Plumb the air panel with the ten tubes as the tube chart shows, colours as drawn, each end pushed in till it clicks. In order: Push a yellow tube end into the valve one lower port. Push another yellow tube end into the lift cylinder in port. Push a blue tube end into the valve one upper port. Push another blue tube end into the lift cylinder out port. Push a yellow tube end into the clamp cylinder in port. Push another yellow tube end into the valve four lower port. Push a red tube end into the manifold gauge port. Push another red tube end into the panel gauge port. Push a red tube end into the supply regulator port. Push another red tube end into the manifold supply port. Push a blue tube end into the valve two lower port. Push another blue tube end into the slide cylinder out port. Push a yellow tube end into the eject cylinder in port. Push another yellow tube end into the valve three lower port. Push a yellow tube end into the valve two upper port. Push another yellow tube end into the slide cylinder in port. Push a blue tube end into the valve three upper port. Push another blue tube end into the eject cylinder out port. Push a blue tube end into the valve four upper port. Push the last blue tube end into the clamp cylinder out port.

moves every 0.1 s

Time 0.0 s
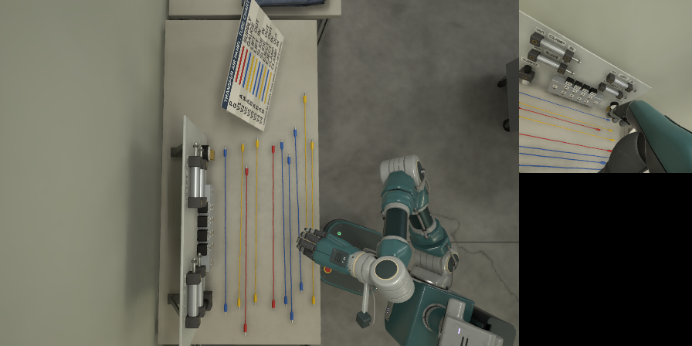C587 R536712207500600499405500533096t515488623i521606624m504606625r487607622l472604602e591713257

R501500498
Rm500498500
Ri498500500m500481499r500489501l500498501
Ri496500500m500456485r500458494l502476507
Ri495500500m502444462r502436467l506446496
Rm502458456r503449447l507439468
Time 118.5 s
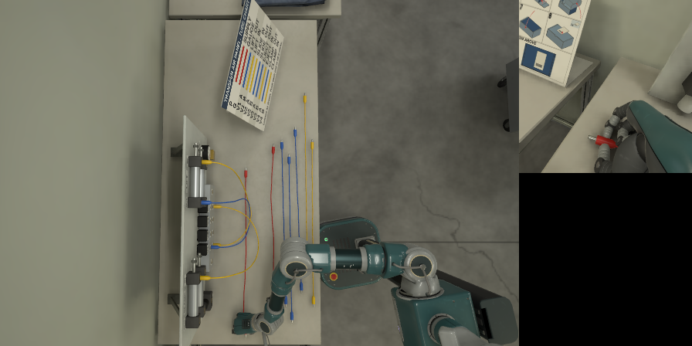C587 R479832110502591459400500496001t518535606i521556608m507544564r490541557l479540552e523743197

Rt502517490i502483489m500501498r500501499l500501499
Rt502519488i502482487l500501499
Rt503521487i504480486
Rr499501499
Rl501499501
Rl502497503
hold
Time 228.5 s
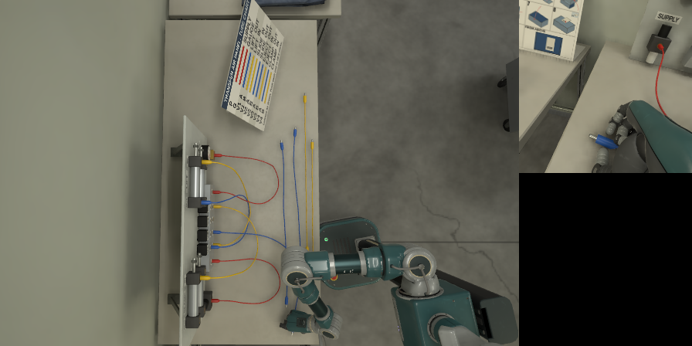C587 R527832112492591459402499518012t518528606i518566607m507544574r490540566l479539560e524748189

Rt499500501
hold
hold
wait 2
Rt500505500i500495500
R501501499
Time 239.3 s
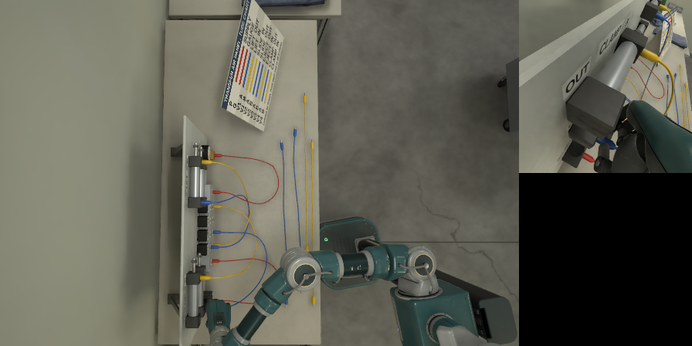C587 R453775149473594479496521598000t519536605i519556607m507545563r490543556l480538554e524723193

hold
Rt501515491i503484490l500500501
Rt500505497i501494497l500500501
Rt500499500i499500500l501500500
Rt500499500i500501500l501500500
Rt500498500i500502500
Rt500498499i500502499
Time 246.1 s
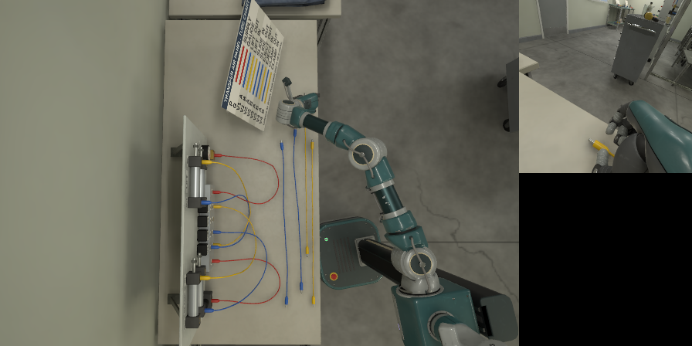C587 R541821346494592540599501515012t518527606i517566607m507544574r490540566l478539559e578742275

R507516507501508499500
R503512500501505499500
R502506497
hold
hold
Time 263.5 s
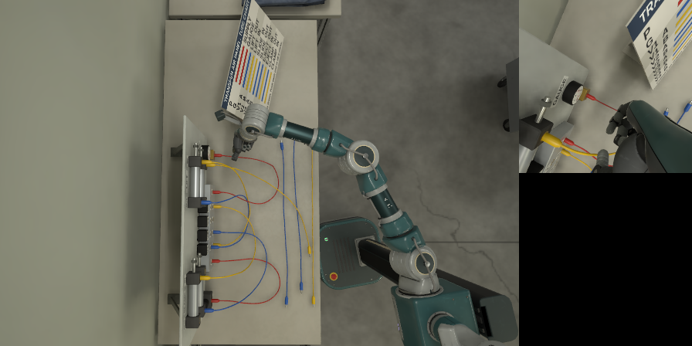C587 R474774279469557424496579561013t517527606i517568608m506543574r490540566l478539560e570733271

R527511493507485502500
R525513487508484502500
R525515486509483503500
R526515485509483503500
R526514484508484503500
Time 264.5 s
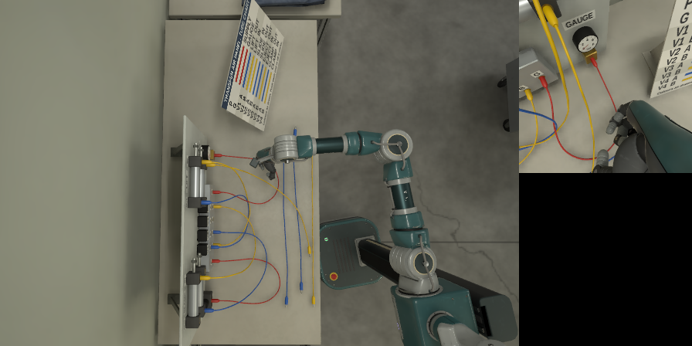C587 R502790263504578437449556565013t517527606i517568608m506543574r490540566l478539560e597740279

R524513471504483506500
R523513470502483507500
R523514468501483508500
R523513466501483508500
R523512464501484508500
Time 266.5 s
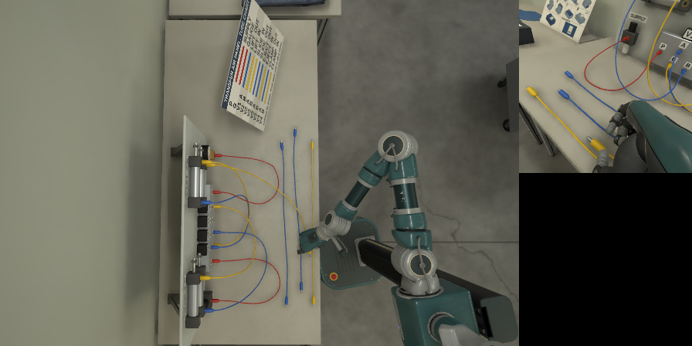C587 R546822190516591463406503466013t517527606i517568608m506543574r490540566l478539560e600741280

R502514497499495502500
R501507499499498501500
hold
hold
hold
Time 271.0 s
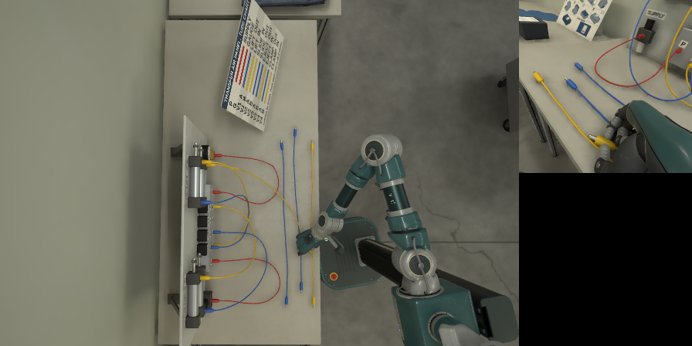C587 R545831189518591463410500456000t518534606i518557608m506543569r490540562l479540556e589742278

Rt503522486m500500497r500500497l500500498
hold
Ri505478484m500500497r500501497l500501498
hold
hold
Rt503523485m500501498r500501498l500501498
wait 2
Rm500501499r499501499l502497502
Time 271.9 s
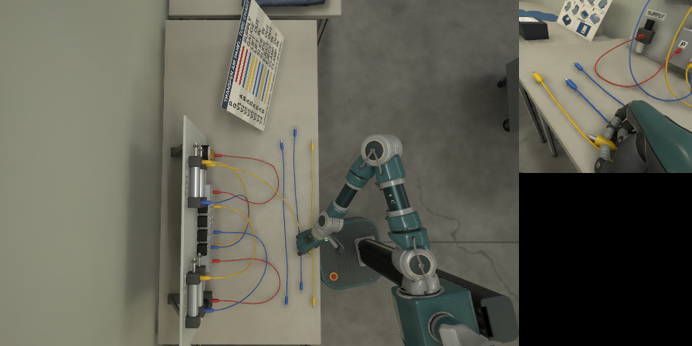C587 R545831188518591463410500456001t518535606i519557608m506545563r490542556l479540552e589742278

hold
Rl502497503
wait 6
R501496499
R499490499500501500500
R495484501500503500500
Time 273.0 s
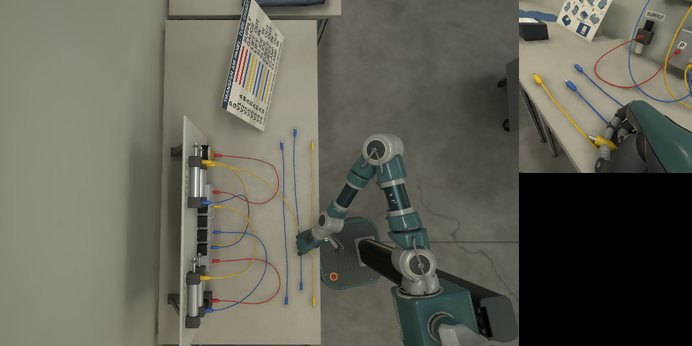C587 R545829188518591463410500457001t517535607i519556609m506545563r490542556l480538554e590742278

R489482504501506500500
R482485507501511500500
R475491510500516500500
R470494512500518500500
R469495512501518499500
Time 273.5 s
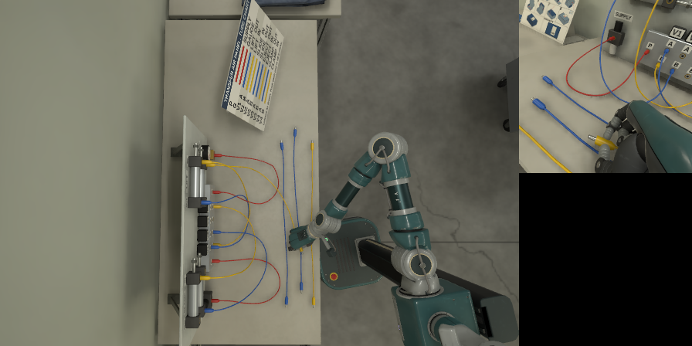C587 R533823193510591461402501478001t517535607i519556609m506545563r490542556l480538554e593741279

R468495512501519500500
R468495512501519500500
R469495512501519500500
R469495512501519500500
R470495512501519500500
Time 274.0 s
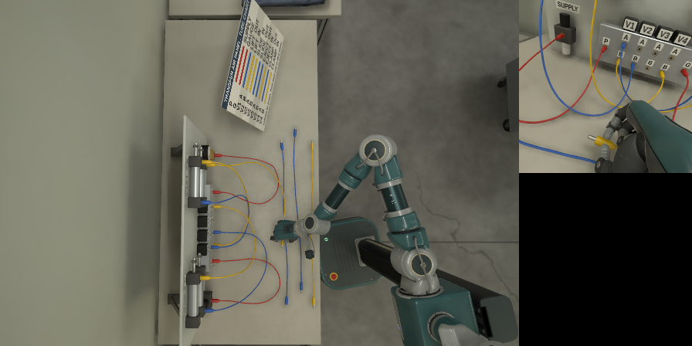C587 R515820200497592461401502513001t517535607i518556609m506545563r490542556l480538554e585741277

R471495512501519500500
R473495511501519500500
R475495510501519500500
R476496510501519500500
R477496509501518499500
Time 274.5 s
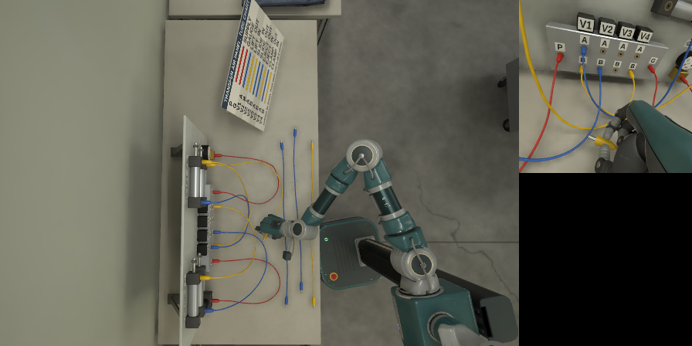C587 R499818207484592465412503547001t517535607i518556609m506545563r490542556l480538554e574741273

R477496510501518499500
R476495510501519500500
R476495511501519500500
R477495511501519500500
R479495510501519499500
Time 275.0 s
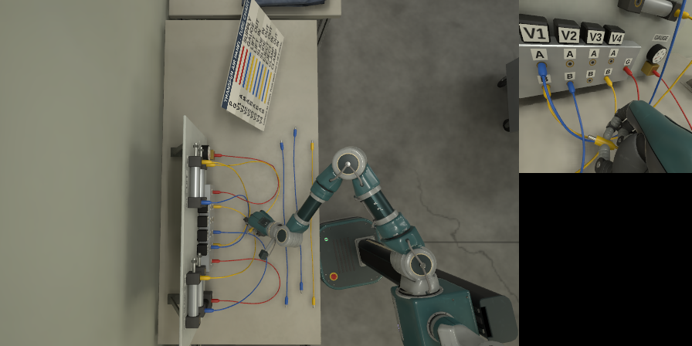C587 R486816213474593473433503574001t517535607i518556609m506545563r490542556l480538554e563741267

R482495509500519499500e479495487
R484496508500519500500e482497487
R486496508501519500500e481499486
R488498507501518499500
R488498505500518500500
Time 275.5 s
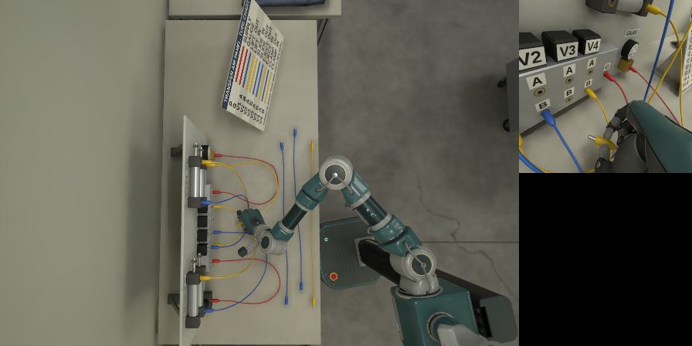C587 R477814218468593482460504592001t517535607i518556609m506545563r490542556l480538554e553739260

R489500504500518500500
R489502503501517499500
R483506503501514499500
R478511503500512500500
R482511501500508500500
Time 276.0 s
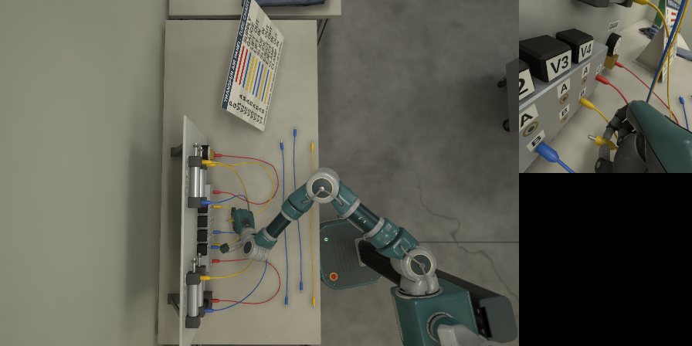C587 R469816221466594493489504599001t517535607i518556609m506545563r490542556l480538554e543742250

R490508499500505500500
R497503499
hold
R501499500
hold
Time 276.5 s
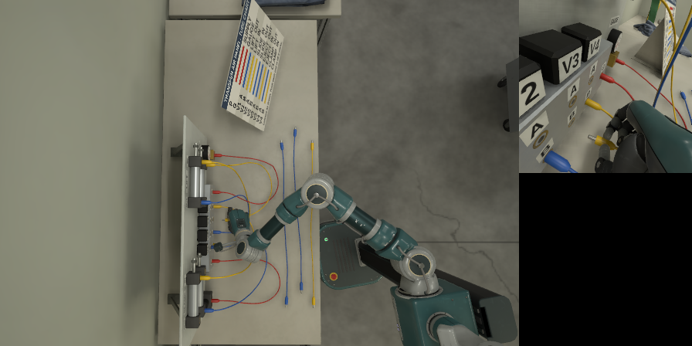C587 R464819221466594495496504600001t517535607i518556609m506545563r490542556l480538554e541743247

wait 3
R501498500
hold
hold
R502499499
hold
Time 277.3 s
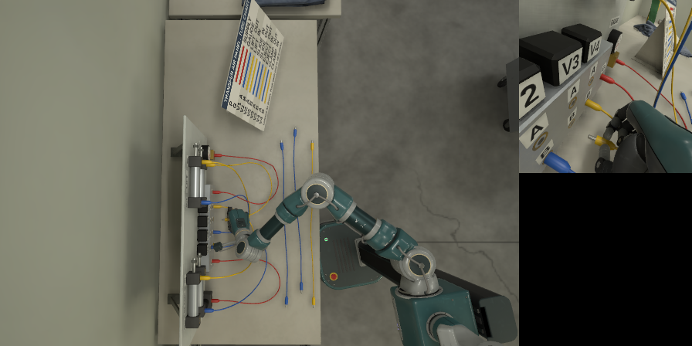C587 R464819221466594495496504600001t517535607i518556609m506545563r490542556l480538554e541743247

R500499499500501501500
R497498499500502501500
R493498499501503502500
R489497499501504503500
R489497499500504503500
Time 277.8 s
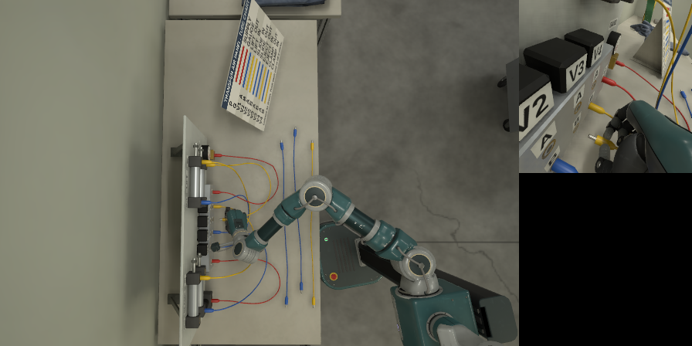C587 R461819221463593497500503600001t517535606i519556609m506545563r490542556l480538554e539744245

R492498500500503502500
R495498500500502501500
R496498499
R497499499
R497499499
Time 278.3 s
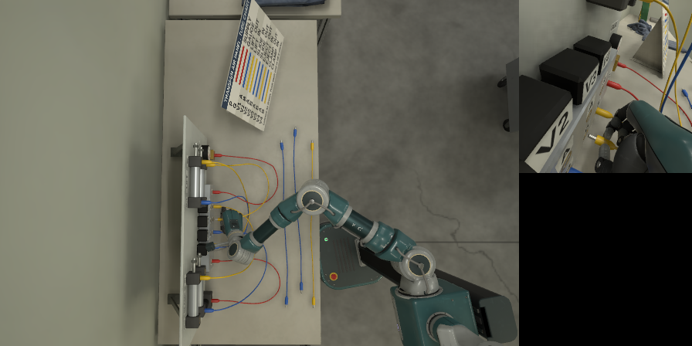C587 R457818222461592498503504600001t517535606i519556609m506545563r490542556l480538554e537744242

R498499499
R498499499
R497499499
R497499499
R497498499
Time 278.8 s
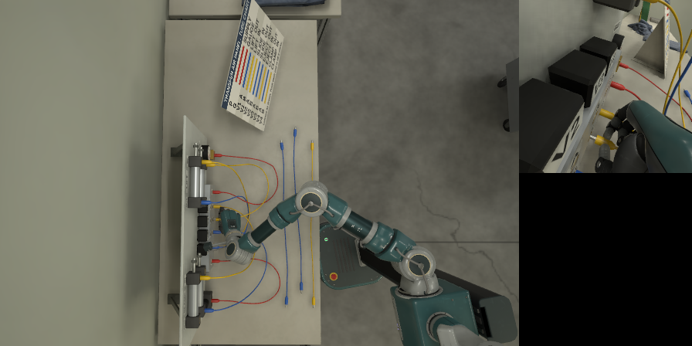C587 R455818222461592498503504600001t517535606i518556609m506545563r490542556l480538554e536744241

hold
hold
R497499499
R495499499
R494498498
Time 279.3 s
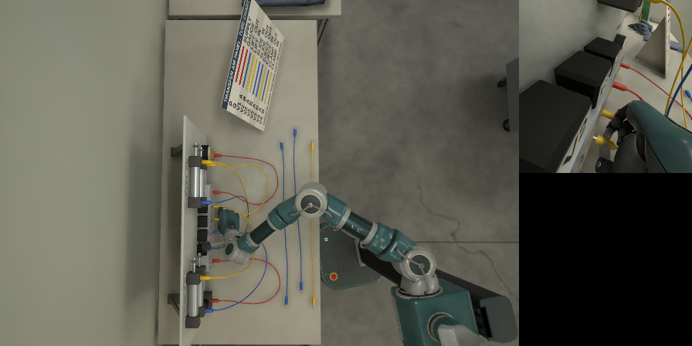C587 R454818221461592498503504600000t517535606i518556609m506545563r490542556l480538554e536745240

R492498498
R491499498
R491498498
R493498498
R493498498
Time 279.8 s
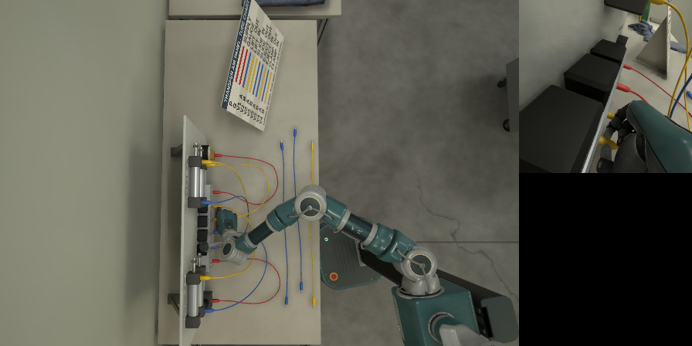C587 R452818221462592498504504600000t515536606i518557609m506545563r490542556l480538554e535745238

hold
hold
R497499499
R501499499
R503499499
R505498498
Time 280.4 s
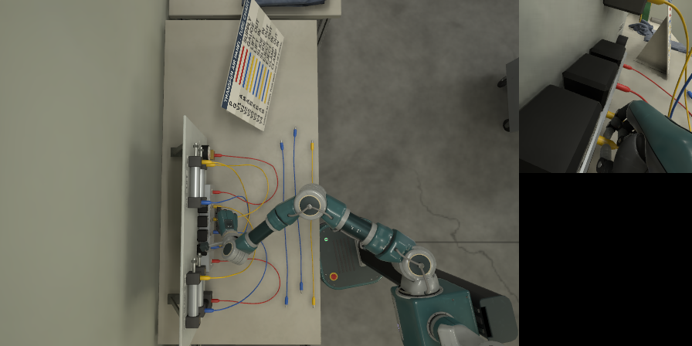C587 R452818222461592498503504600000t516536606i518557609m506545563r490542556l480538554e535745239

R505498498
hold
hold
Rt502512493i503488492l500500501
Rt499500500i500499500l500500501
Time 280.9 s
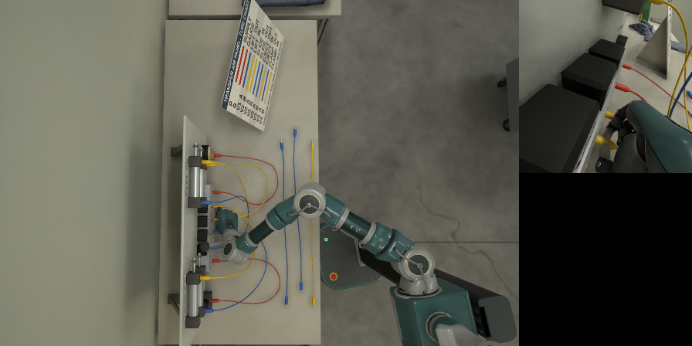C587 R453818221461592498503504600000t517535606i518556609m506545563r490542556l479538554e536745240

R503499498t500499500i500501500l501500500
Rt500498500i500502500l501500500
R502500499t500498500i500502500
Rt500497500i500502499
Rt500492500i499509499m500499504r500500503l500500501
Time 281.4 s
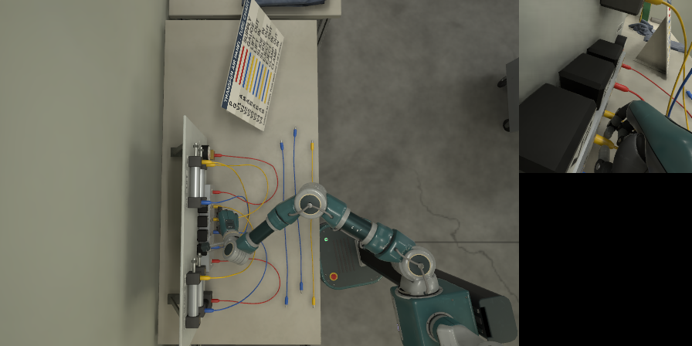C587 R453818221461592498503504600004t517533606i518559609m506545563r490542556l479538554e536745240

Rt500495500i499509498m500498507r500499504l500500502
Ri499505499m500499508r501497505l500501504
Rm500500506r500499506
Ri500499500m500500505l500501503
Rr500501503
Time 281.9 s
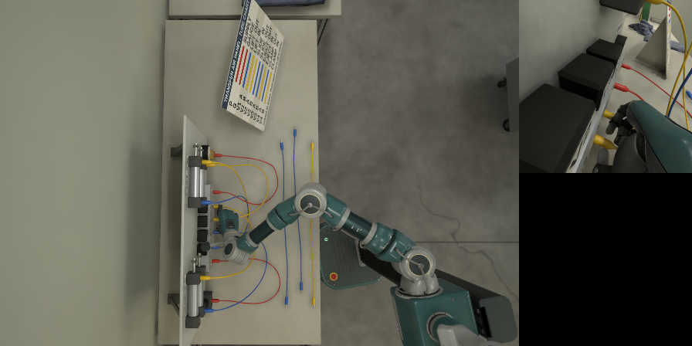C587 R453818221461592498503504600011t517529606i517567608m506544571r490540563l479538558e536745240

Rt500498500r500500502
hold
R504497499
R509493499r500500501
R515489500t500499501
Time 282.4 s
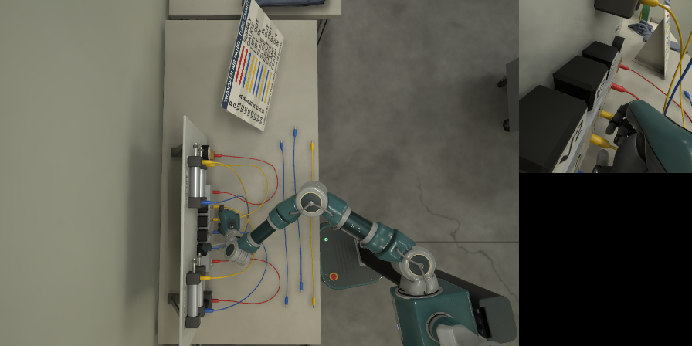C587 R455816221461592498503504600013t517527606i517566608m506543574r490540566l478539559e536744241

R520487501500502500500
R527487503500506500500t500501500
R533489505500512500500
R538491508500516500500e509494512
R540492509499519501500
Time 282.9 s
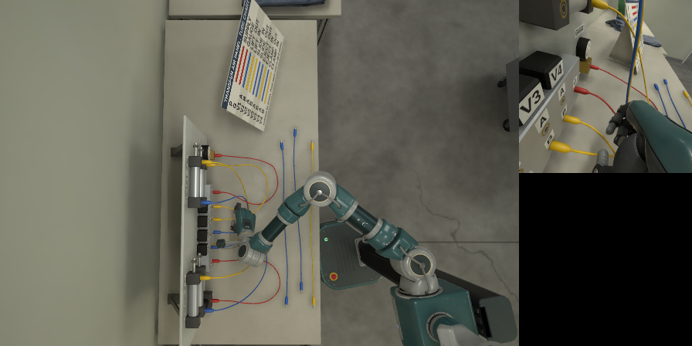C587 R472811225461592505522504598012t517528606i517566608m506543574r490540566l478539559e542741249

R541492509499520501500
R542492509500519500500
R542493511500519499500
R540495513499520500500
R538498516499520500500
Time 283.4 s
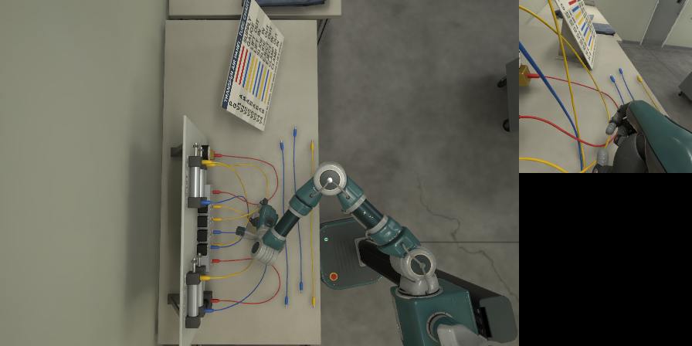C587 R493807232463591517554506584012t517528606i517566608m506543574r490540566l478539559e549740257

R537500519500520500500
R536502523500518500500
R536505529499515500500
R536508536499512500500
R534511540500511500500
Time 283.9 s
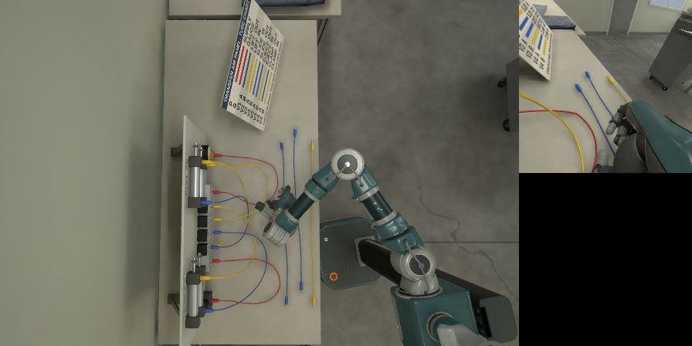C587 R512810248469592526576507565012t517528606i517566608m506543574r490540566l478539559e563742267

R531515542500510500500
R527517544500509500500
R525516545500509501500
R526515545500509501500
R528513545500511501500
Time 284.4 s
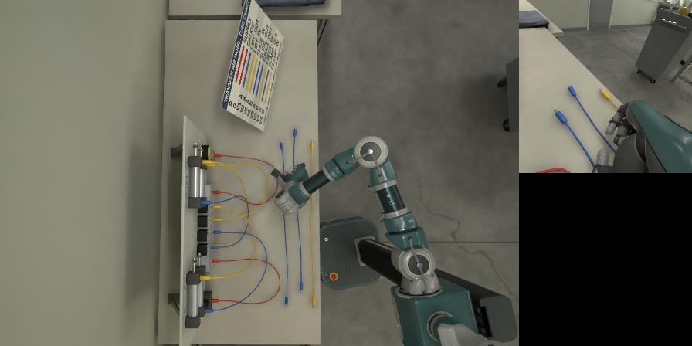C587 R527819273473591530586508550012t517528606i517566608m506543574r490540566l478539559e581742276

R530510544500513501500
R531505540500515501500
R531499535500517500500
R529495528500519500500
R527493522501519501500
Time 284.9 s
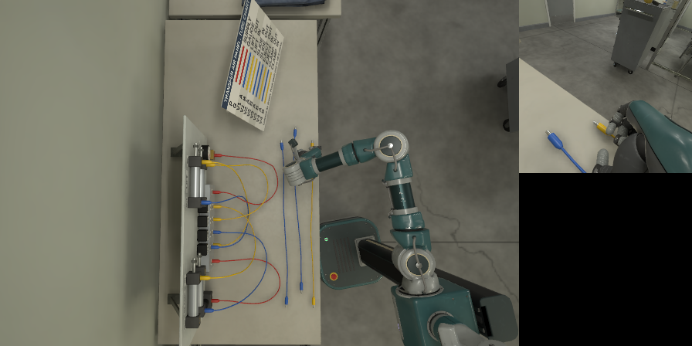C587 R543820293483591537597510521012t517528606i517566608m506543574r490540566l478539559e596739279

R523498517501517501500
R517509512500515501500
R510515507500512500500
R504514502500507500500
R502510500500503500500
